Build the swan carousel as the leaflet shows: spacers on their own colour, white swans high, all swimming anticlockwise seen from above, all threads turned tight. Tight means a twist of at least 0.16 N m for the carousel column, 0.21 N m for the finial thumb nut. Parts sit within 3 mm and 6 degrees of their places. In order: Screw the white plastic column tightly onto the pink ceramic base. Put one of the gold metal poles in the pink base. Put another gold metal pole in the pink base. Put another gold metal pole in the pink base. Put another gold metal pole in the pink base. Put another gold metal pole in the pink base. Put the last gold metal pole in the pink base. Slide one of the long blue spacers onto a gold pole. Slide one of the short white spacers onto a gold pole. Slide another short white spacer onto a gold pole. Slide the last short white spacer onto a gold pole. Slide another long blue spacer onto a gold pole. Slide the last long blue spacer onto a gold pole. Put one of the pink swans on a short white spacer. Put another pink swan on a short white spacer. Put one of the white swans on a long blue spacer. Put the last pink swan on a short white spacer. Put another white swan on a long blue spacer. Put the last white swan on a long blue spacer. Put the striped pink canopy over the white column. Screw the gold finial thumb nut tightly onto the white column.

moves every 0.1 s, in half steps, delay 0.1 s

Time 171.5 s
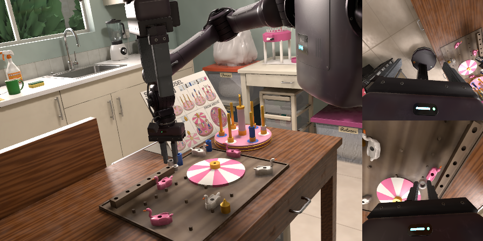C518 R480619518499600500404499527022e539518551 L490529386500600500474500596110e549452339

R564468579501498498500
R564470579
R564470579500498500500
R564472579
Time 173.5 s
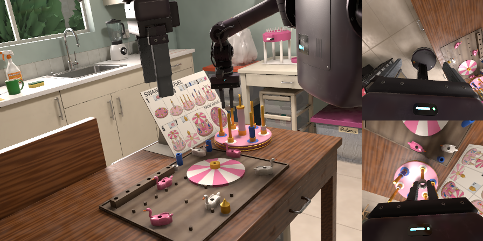C518 R536602589500600500402500522022e597503560 L490529386500600500473500596110e549453339

R503498497
hold
hold
R501506498e495510502
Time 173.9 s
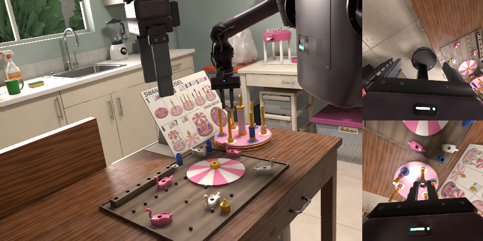C518 R536603589500600500402500522022e597503560 L490529386500600500474500596110e549453339

R501514498
R501516498
R503518497
R503522497
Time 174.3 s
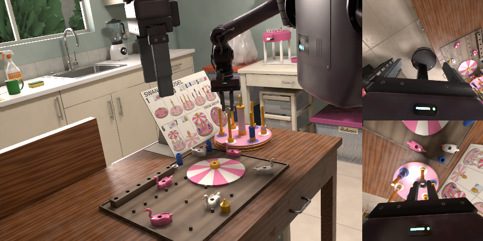C518 R536605589500600500402500522022e596504560 L490529386500600500473500596110e549452339

R501526498
R501536498
R503546499
R501554498
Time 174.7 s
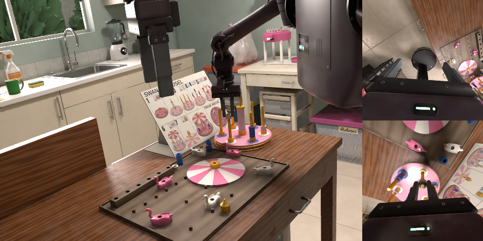C518 R536612589500600500402500522022e593505561 L490529386500600500473500596110e549452339

R501556498
R503550499
R503540499
R503524497
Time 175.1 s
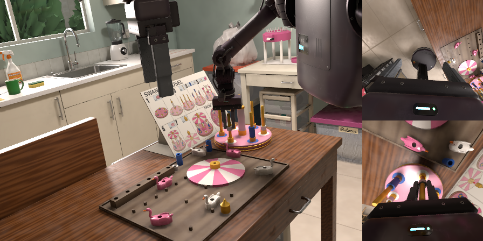C518 R536625589500600500403500522022e586507562 L490529386500600500474500596110e549452339

R503510497
R501502498
hold
hold
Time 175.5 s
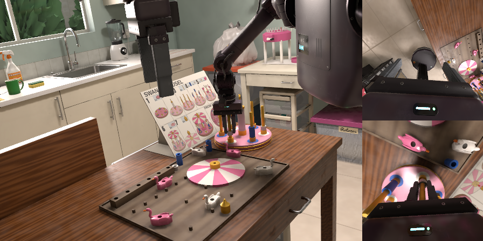C518 R536629589500600500403500522022e584507563 L490529386500600500473500596110e549452339

hold
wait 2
R502498496
hold
hold
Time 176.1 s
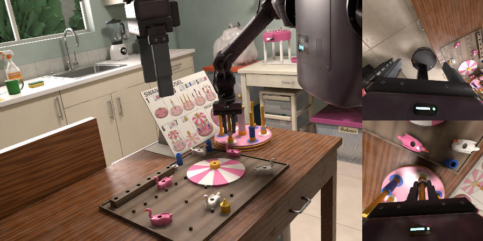C518 R536629589500600500402500522022e584507563 L490529386500600500473500596110e549452339

hold
R503498499500500500518
hold
hold
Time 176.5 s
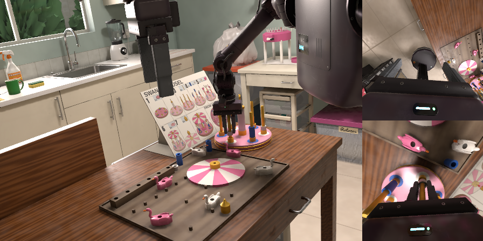C518 R536629589500600500403500522022e584507563 L490529386500600500473500596110e549452339

hold
hold
hold
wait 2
R501478498
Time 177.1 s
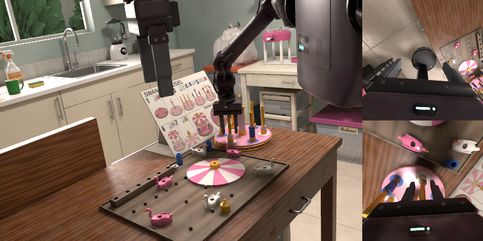C518 R536629589500600500402500522040e584507563 L490529386500600500473500596110e549452339

R502460496
R501454492e529500497
R499456482500502500500e528500496
R489464459500508500500
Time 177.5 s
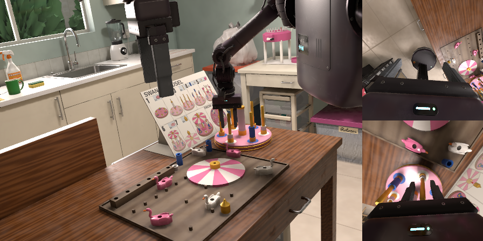C518 R535621588500600500403500522040e589506562 L490529386500600500473500596110e549453339

R476476438500514500500
R455488431500516500500
R437496432500518500500
R423502441500520500500
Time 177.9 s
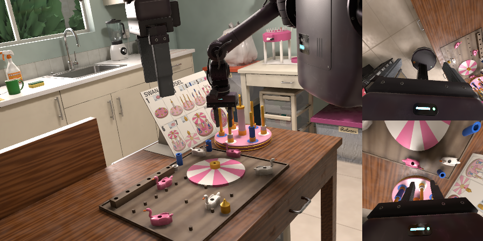C518 R528617575500600501405500533040e590506562 L490529386500600500473500596110e549452339

R416508452500518500500
R416514458500518500500
R415516460500518500500
R415518460499518502500
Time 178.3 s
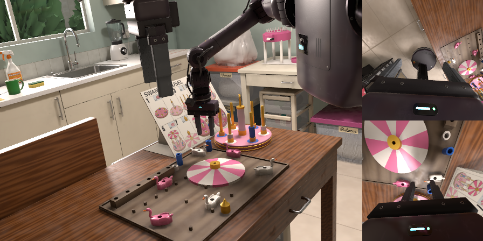C518 R508619564500600500411500546040e574510563 L489529386500600500474500596110e549452339

R416522458499520502500
R417524454500520500500e403516472
R421524451500518500500
R431520458499514502500
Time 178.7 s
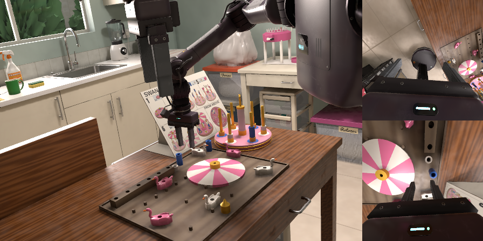C518 R489625555500600500419500559040e553514559 L490529386500600500473500596110e549452339

R452524465500510500500
R473522478502508501500
R489520489
R497516497
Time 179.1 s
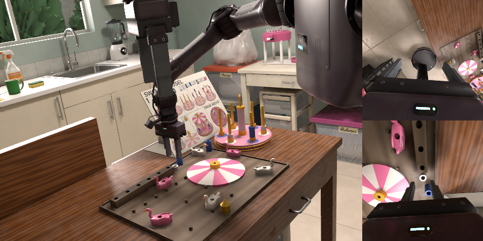C518 R479630549500600500424500565040e541518553 L489529386500600500473500596110e549452339

R501512498
R503506499
hold
hold
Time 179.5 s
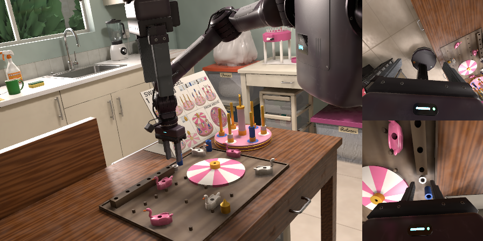C518 R479633549500600500424500565040e539519551 L490529386500600500474500596110e549452339

hold
R503506499
R503516499
R503526497
R503534499
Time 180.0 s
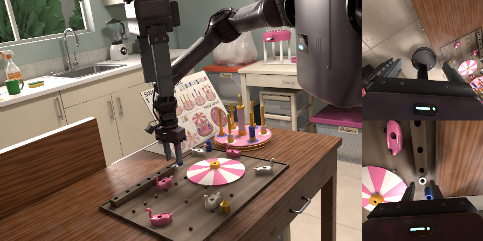C518 R479635549500600500424500565040e538520551 L490529386500600500473500596110e549452339

R501526498499500502500
R503512499
R503502499
hold
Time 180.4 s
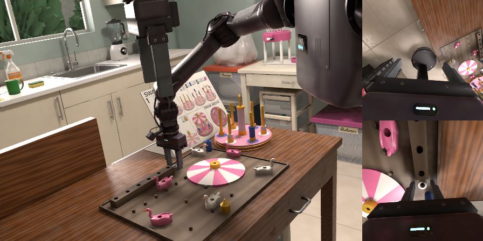C518 R479641549500600500424500565040e537523549 L489529386500600500474500596110e549452339

hold
hold
R501498498500500500460
hold
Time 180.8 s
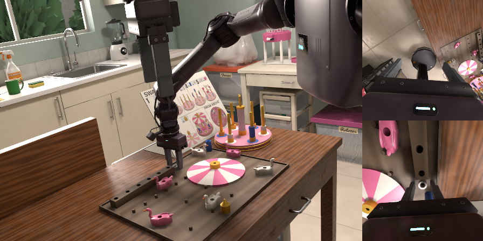C518 R479641549499600500424500565040e537523549 L490529386500600500473500596110e549452339

R503498497
hold
hold
hold
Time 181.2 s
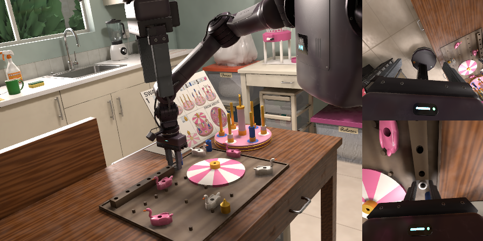C518 R479641549500600500424500565024e537523549 L490529386500600500473500596110e549452339

hold
hold
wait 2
R503484499
R503468499
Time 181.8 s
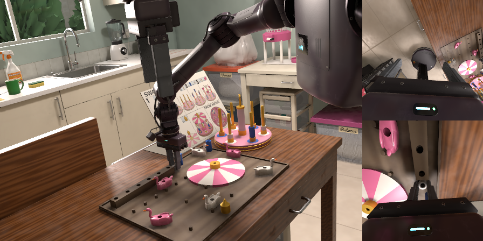C518 R479641549500600500424500565020e537523549 L490529386500600500473500596110e549452339

R503452499
R506442502
R515438515500498500500
R528436531501494498500
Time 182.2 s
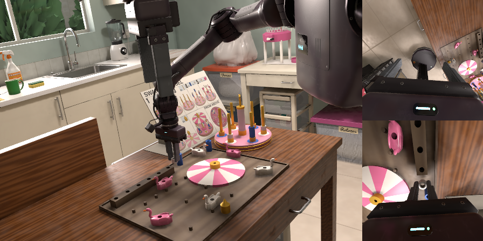C518 R479632549499600500424499565020e541519552 L490529386500600500473500596110e549452339

R544440551501492498500
R555446565500490500500
R563450572500490500500
R565454573500488500500
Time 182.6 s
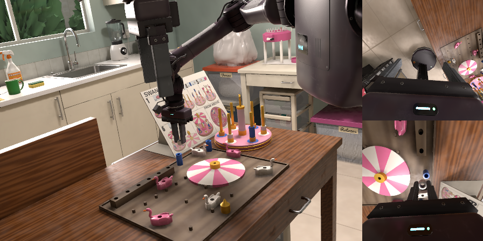C518 R488619560500600500420500560020e553513559 L490529386500600500473500596110e549452339

R565458573500488500500
R565462573500488500500
R563464572500488500500
R563468572501490498500
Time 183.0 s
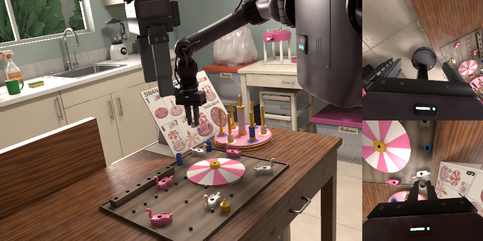C518 R502610577499600500415499553020e569510562 L490529386500600500474500596110e549452339

R565470573501490498500
R565474573500488500500e532502501
R565478573500488500500e526504500
R563480572500488500500e516502498
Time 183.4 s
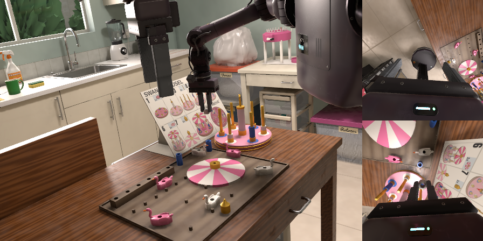C518 R516603593500600500411500545020e579509563 L490529386500600500474500596110e549453339

R562482574502488501500
R565486573502488501500
R564490570501488498500
R560494569501490498500
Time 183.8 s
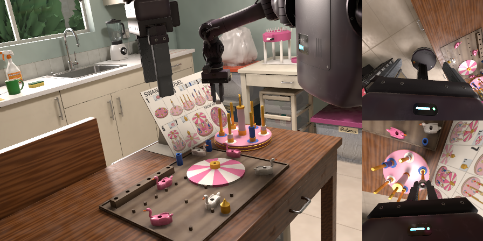C518 R532600612500600499406500535020e582509563 L490529386500600500474500596110e549452339

R551496560502492501500
R542498546502492501500
R528502527
R514506513
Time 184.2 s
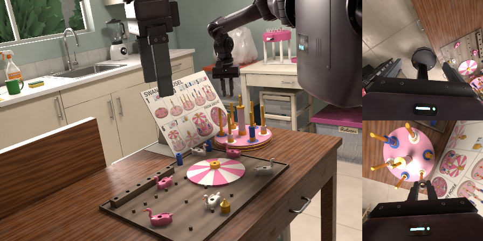C518 R542600624500600500404500530020e578509563 L490529387500600500474500596110e549452339

R506508502
R503510497500498500500
R503506497
hold
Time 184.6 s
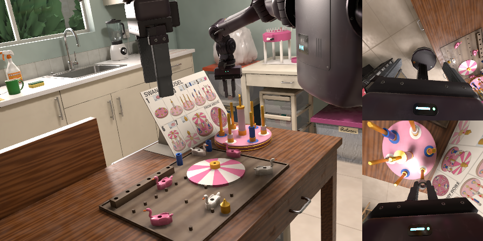C518 R543602626500600500404500528020e576509563 L490529386500600500473500596110e549453339

R502498496
hold
hold
R502504496
R502512496
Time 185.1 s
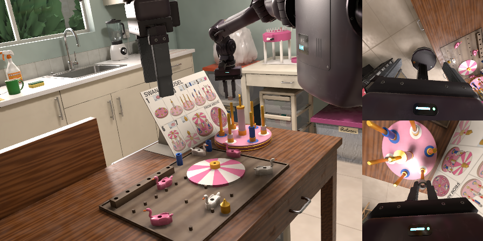C518 R543602626500600500404500528020e576509563 L490529386500600500474500596110e549452339

R501518498
R503518499
R503520497
R502526496
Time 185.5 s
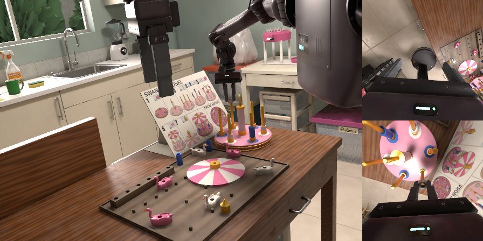C518 R543606626500600500404500528020e574510563 L490529386500600500473500596110e549452339

R501538498
R501548498
R503554499502500501500
R503556499
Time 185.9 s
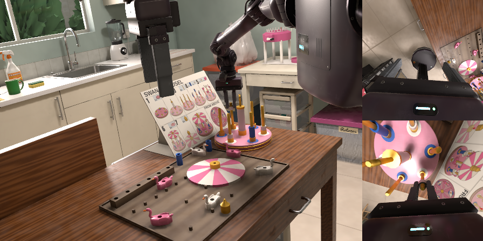C518 R543615626500600499404500528020e570512562 L490529386500600500473500596110e549452339

R503550497
R503540497
R503524497
R502510496
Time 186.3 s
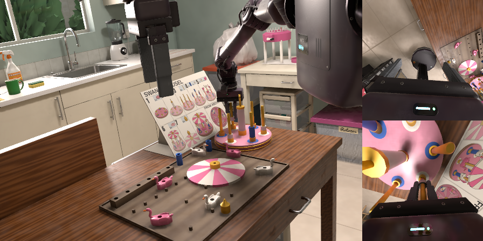C518 R543627626500600500404500528020e566516562 L490529386500600500474500596110e549452339

R502502496
hold
hold
R501496498500500500520
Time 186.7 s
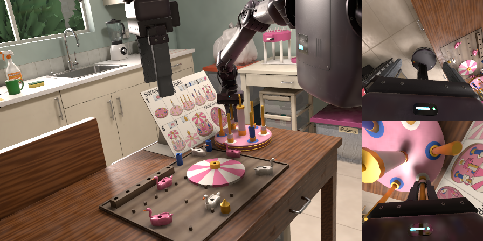C518 R543629625500600500404500528020e565516561 L490529386500600500473500596110e549452339

hold
hold
hold
hold
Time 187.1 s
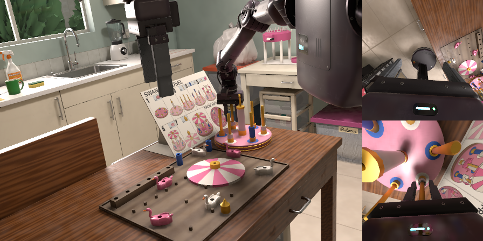C518 R543629626500600500404500528040e565516561 L490529386500600500473500596110e549452339

hold
hold
hold
R503478499
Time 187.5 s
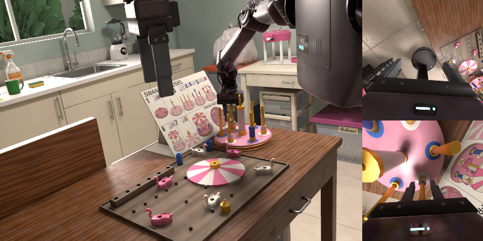C518 R543629626500600500404500528040e565516561 L490529386500600500473500596110e549452339

R503456499
R503440499
R502434496
R498432490
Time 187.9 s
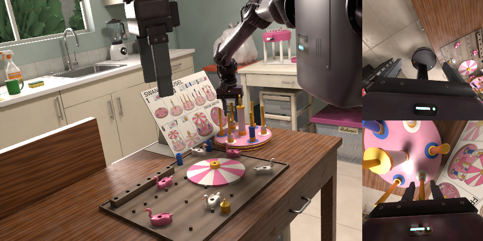C518 R543621626500600500404500528040e569513562 L490529386500600500473500596110e549452339

R491432481
R472442462
R454452444
R441466429
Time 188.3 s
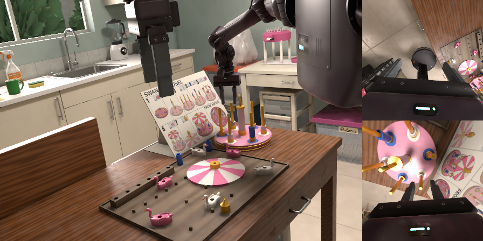C518 R540607622500600500404500528040e577509563 L490529386500600500474500596110e549452339

R435482423
R432498419
R431508421
R431516421
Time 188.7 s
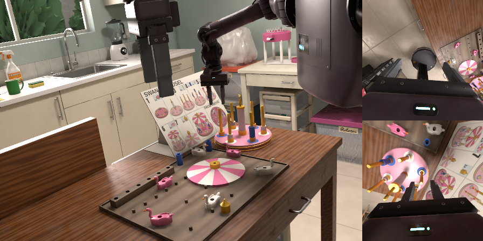C518 R525603606500600501404500528040e580508563 L490529386500600500473500596110e549452339

R432522419
R432526419
R433530422
R434532420
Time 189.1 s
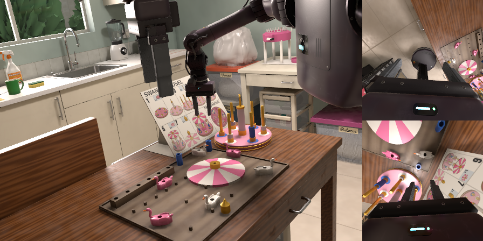C518 R509608588500600500404500528040e572509563 L490529386500600500474500596110e549452339

R434534420
R433536422
R436536425
R445536434
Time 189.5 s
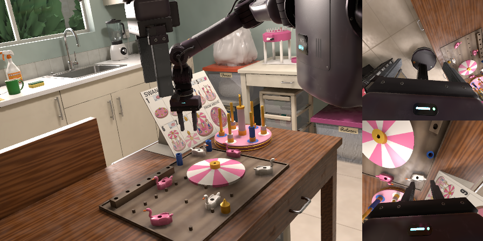C518 R493616571500600500404500528040e559513560 L490529386500600500474500596110e549452339

R459538448
R476534468e454512481
R489530485
R496524494
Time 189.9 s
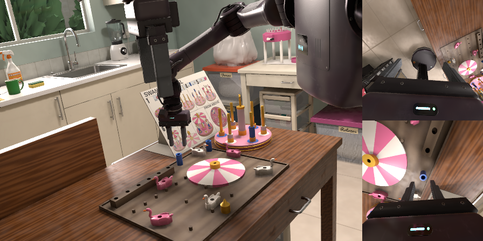C518 R483625560501600500404501528040e547517556 L489529386500600500473500596110e549452339

R503520497
hold
R503500499
hold
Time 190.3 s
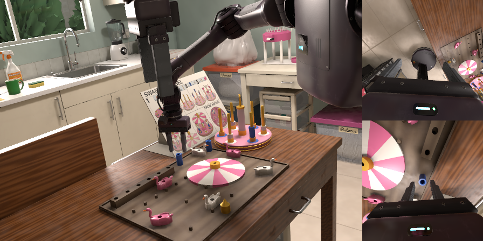C518 R483629559500600500404500528040e545518555 L490529386500600500474500596110e549452339

hold
R502506496
R502516496
R503528499
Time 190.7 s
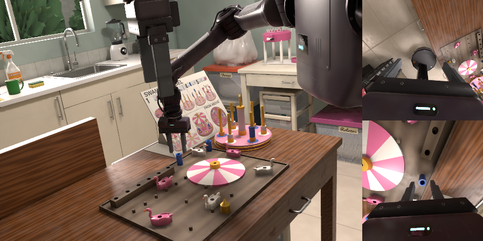C518 R483631559500600500404500528040e544518554 L490529386500600500473500596110e549452339

R504536500
R503528499
R503514499
hold
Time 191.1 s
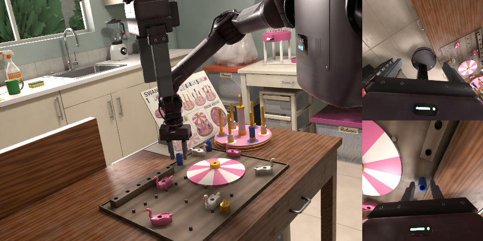C518 R483637559500600500404500528040e542522553 L489529386500600500473500596110e549452339

hold
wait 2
R501498498500500500460
hold
R503498497
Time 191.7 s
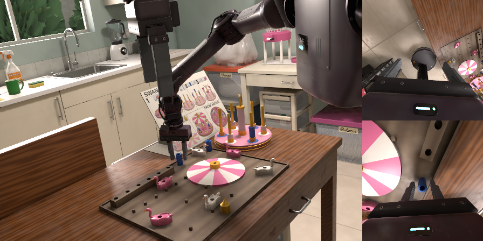C518 R483638559500600500404500528040e542522552 L490529386500600500473500596110e549452339

hold
hold
hold
hold
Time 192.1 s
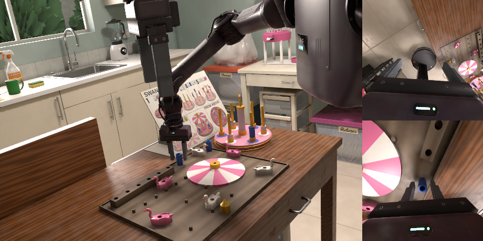C518 R483638559500600500404500528040e542522552 L490529386500600500473500596110e549452339

hold
hold
hold
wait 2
R503488499
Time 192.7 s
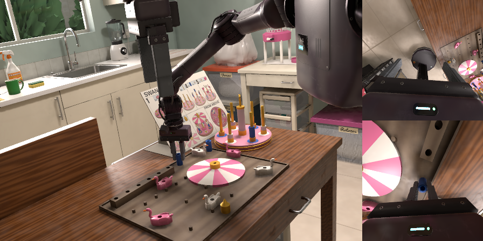C518 R483638559500600500404500528022e542522552 L490529386500600500473500596110e549452339

R503478499
R503468499
R504462502500502500500
R516456513500506500500
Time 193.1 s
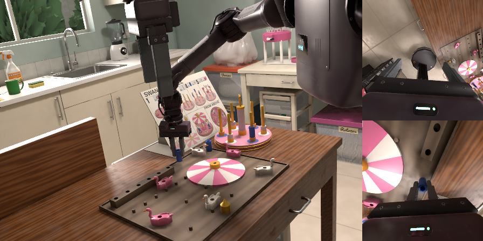C518 R483633559500600500404500528022e543520554 L490529386500600500474500596110e549452339

R529452529500512500500
R547450548500518500500
R561450562500522500500
R568448570500526500500
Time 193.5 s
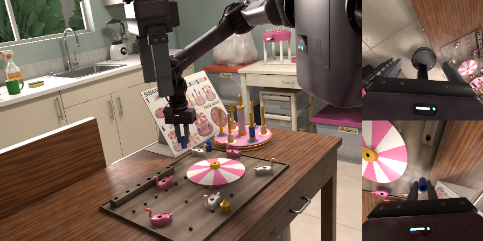C518 R491623568500600500408500539022e552515558 L490529386500600500473500596110e549452339

R569448573500526500500
R567448572500526500500
R566450569500526500500
R566452569500526500500
